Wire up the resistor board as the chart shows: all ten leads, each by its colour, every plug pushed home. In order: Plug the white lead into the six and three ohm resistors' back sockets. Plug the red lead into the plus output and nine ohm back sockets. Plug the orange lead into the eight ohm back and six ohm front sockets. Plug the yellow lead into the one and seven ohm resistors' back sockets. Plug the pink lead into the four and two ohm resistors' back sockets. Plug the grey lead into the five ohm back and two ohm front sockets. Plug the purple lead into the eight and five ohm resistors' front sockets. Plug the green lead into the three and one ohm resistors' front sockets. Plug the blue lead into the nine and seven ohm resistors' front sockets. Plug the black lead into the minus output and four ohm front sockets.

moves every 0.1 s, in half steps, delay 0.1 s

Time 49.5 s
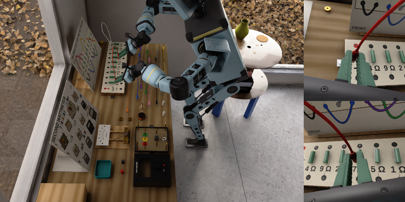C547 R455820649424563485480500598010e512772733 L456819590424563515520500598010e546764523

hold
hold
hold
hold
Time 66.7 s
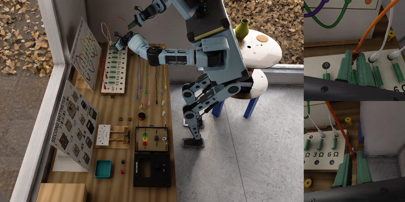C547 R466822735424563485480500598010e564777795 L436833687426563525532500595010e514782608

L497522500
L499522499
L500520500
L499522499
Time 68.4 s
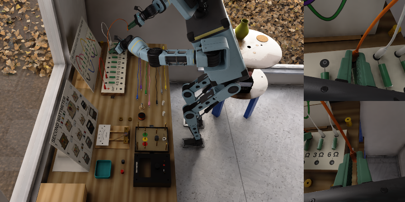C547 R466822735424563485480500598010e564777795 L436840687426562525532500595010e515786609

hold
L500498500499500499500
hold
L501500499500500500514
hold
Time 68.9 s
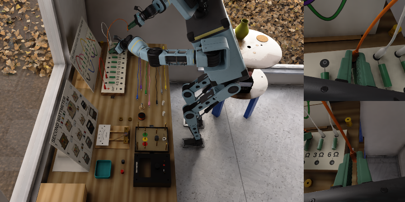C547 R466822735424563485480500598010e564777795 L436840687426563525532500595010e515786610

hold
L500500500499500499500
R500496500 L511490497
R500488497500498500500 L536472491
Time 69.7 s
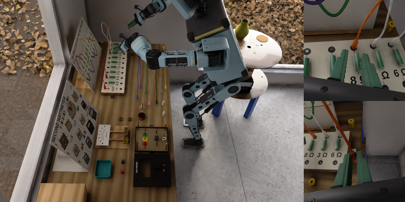C547 R466819733424563482477500597010e564776795 L448832683426563524531500595024e513782598

R505506468501484501500 L608448468500494500500e495468455
R504510463500484503500 L612452467500494500500e498474466
R504518460499482501500 L614454468499492499500e499480476
R501524460500480500500 L614456468499492499500e499484487
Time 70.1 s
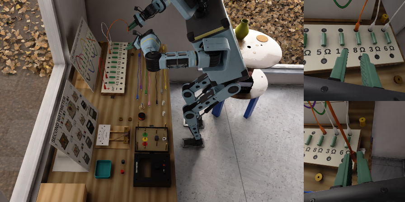C547 R467819726426562474466499594010e562776794 L471820676425562522528500596024e512776587

R497530459500480500500 L612460467499492499500e499478499
R491540456500480500500 L614460468500492500500e496442513
R484546463501482501500 L598464475500492500500e495418524
R475548474501488501500 L568476482e501428527
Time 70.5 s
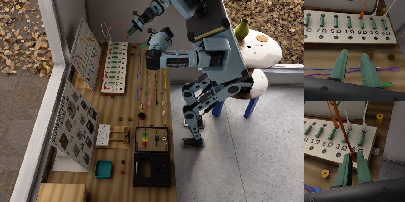C547 R466826717431562463453500588010e557779792 L495811669424563518523500597024e511768586

R475538485500492500500 L537488489499496499500e502452520
R486520494 L514498495e501478510
hold
hold
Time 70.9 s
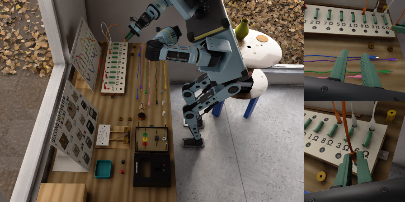C547 R462834713433562458447499585010e552782788 L505808666424563515520500598024e511758590

hold
hold
hold
hold
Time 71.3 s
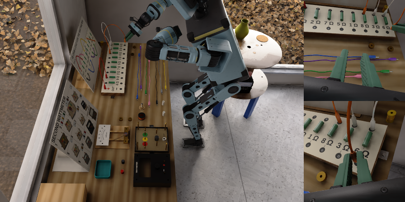C547 R462834713433562459447499585010e552782788 L505808666424563515520500598024e511758590

hold
hold
hold
hold
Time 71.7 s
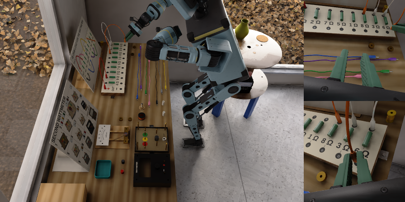C547 R462834713433562459447499585010e552782788 L505808666424563515520500598024e511758590

R500502500
R499508499
R499514499
R499518501
R499520501
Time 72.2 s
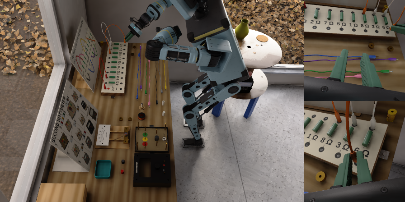C547 R462835713433562459447499585010e552783788 L505808666424563515520500598024e511758590

R500522500
R500522500
R500528500
R500530500
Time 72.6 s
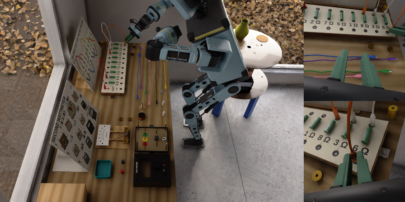C547 R462839713433561458447499585010e552785787 L505808666424563515520500598024e511758590

R500534500
R501540501
R501540501
hold
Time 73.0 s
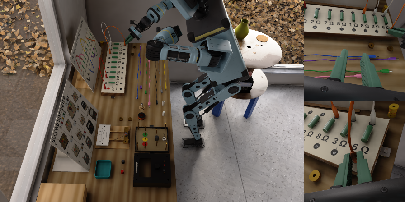C547 R461841713432559458447499585010e553787787 L505808666424563515520500598024e511758590

R501526501
R501518501
R501508501
R501500501
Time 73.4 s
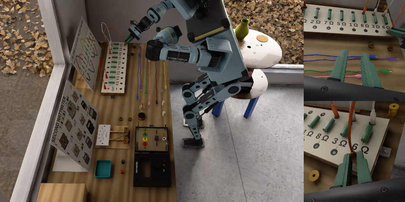C547 R462841713432560458447499584010e553787787 L505808666424563515520500598024e511758590

R501498501
hold
hold
hold
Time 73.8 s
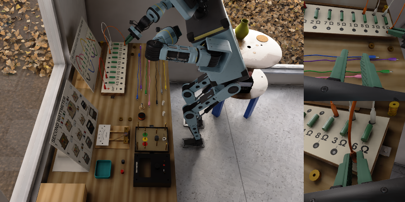C547 R462841713433562458447499585010e552786787 L505808666424563515520500598024e511758590

hold
hold
R501498501500500500514
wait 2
L500500500
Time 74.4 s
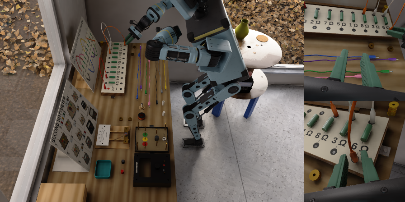C547 R462841713433562458447499585024e552786787 L505808666424563515520500598024e511758590

R513492507503500500500 L501496496499502499500
R536476521506498497500e524466522 L506490486496504496500
R562466535517492492500e540450533 L515492466486512488500
R585466543531484484500e547442535 L525502440474522478500
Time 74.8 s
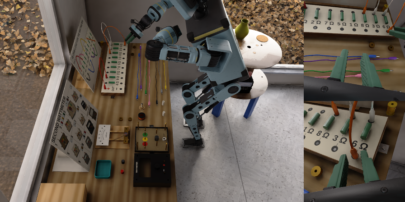C547 R465838715434563459446498584024e555783789 L505807665425564515521501598024e511757589

R598476539540478478500 L531514423464528471500
R594484529546474475500 L536522419460532467500
R586494520547474474500 L537528423460534464500
R582498513547474474500 L537530429460534464500
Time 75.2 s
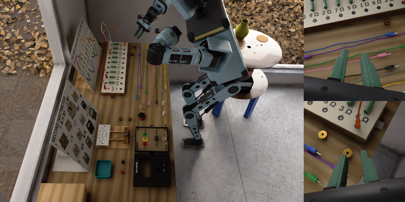C547 R484832723449581470434485573024e563773795 L511809650441580511541518589024e514752574

R581500506547474474500 L538532433458532465500
R576500499547474474500 L537532437458532465500
R574502493547474474500 L535534441458534465500
R572506489549474473500e427490462 L536534446460534464500e497496500
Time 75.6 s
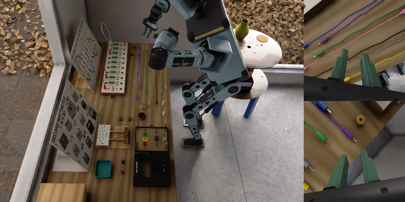C547 R501831724469595492418478553024e559771793 L519816635465594495567528568024e517752564

R570506483549474476500 L535534450458532465500
R570506477549474476500 L533536454460532467500
R567508472547476474500 L533538460461534465500
R566510467547476474500e396484397 L533540462458534465500
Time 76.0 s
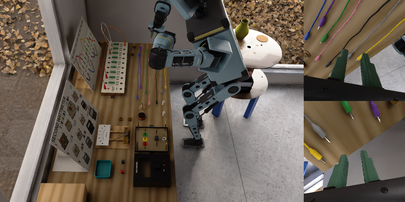C547 R516832721486597522406480528024e543770783 L527823624485595472588525540024e516753566

R566516462547474474500e394464372 L533546468458534465500e480514563
R564524460547474474500e400462347 L532554472460532467500e482512570
R556534466540480478500e424478354 L526558475467528471500e485528562
R536540480527486485500e455502396 L519558479478520480500
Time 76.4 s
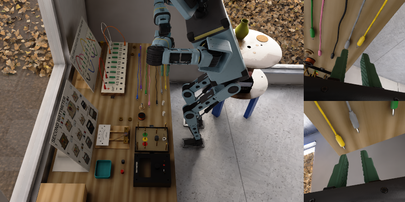C547 R530835713496585552400493504024e521765757 L534833617498584446599509511024e513756578

R519534490514492492500e480516444 L510542487487510490500
R509518497 L504520496
hold
hold
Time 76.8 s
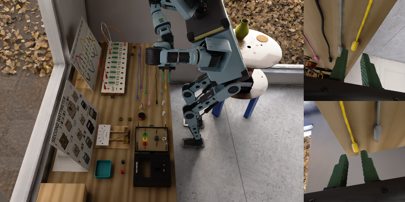C547 R535842711497577563400500496024e514766742 L536842614501577437600500501024e511763584

hold
R497514508499502499500 L499512493
R494528520499504499500 L497526486
R494532525500504500500 L499534482
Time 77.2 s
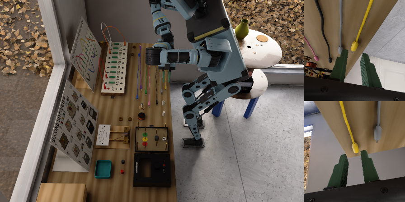C547 R535843711498578563400500497024e515767743 L536843613500578437600500501024e511764584

R497530523 L500532480
R498524513500502500500 L500522486
R499514504 L500512494
hold
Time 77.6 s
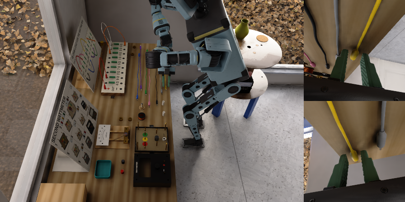C547 R534849716500578563400500499024e516770747 L536849610500578437600500501024e512767581

L500502500
hold
hold
R501502501500500500476 L500502500500500500476
hold
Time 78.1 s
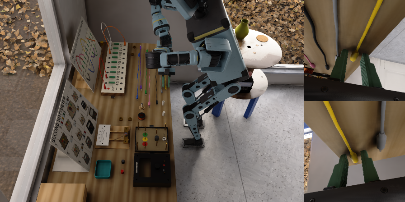C547 R534849716500578563400500500022e516770747 L536850609501578437600500501024e512768581

hold
hold
R499484501 L497484500
R499454501 L497454500
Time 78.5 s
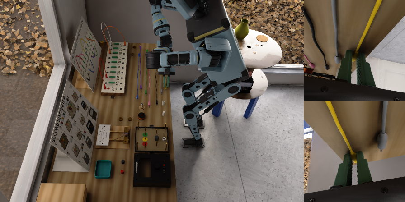C547 R534849716500578563400500500010e516770747 L536849609501578437600500501010e512768582

R489424494494504506500 L490422501506498503500
R471406484487512512500e514414520 L476404507514490512500
R447412471478522521500e517402520 L456412512522480520500
R424440459470530529500e522428526 L435438516532472528500
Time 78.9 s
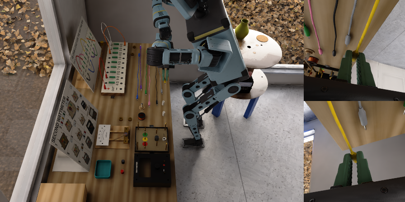C547 R530833713498582557400494506010e518759751 L532832611499582443600506506010e513757576

R410468453464536535500 L423462518538470530500
R403478451462538536500 L418472521539468532500e528476437
R405484453462536536500 L418480521538468533500
R403490454462536539500 L416484520539468535500
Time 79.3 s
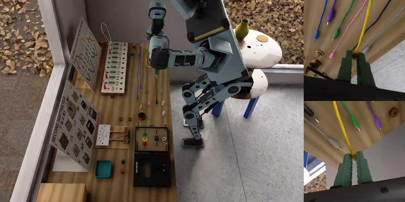C547 R511825704489592536410475536010e522749756 L516824615490593466592522533010e519748561

R402494453462536539500 L416486520539468535500
R402496453462536536500e497514500 L418488518540468533500
R402498453462536536500e493516496 L418490518540468533500
R399498453461536537500e492524491 L413490517539468535500e512512480
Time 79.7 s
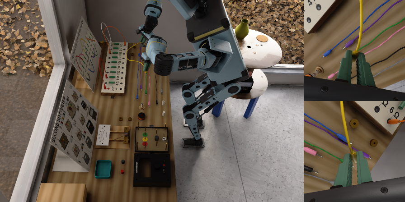C547 R490824694470594517432467566010e522752758 L498821619472595490574528561010e523750551

R399502453461536537500e489532488 L413490517539468535500e510524476
R396504455461538537500e486534480 L412490518539468535500e505532479
R396508455461538537500 L412496515539468532500
R393506455462536539500 L409492515539468535500
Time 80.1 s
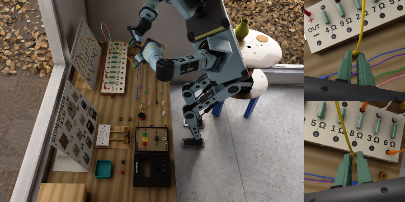C547 R468824685448585503463474589010e520757755 L479819623450586507550523584010e525755546

R392518457464536537500 L409498515539468535500
R388526458462536536500e480564447 L408500514538468533500e491550508
R399534467468530530500e484560446 L419504511532474528500e490544513
R427538479481518521500e490550455 L443510507521484519500e493534513
